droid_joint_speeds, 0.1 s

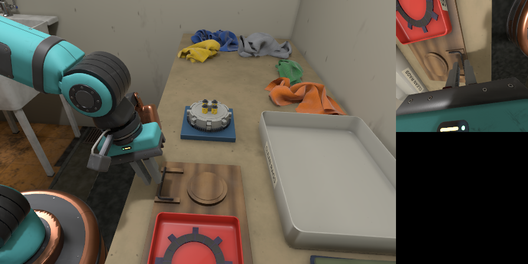R joints 28 -18 128 2 52 -95, 475 -211 62, 29 -12 -95, -87 38 -31, 13. Camera 421 -573 460, 31 73 -61, 93 -37 4

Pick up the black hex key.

[-0.03, 0.14, 0.11, -0.06, -0.25, 0.18, 0.89]
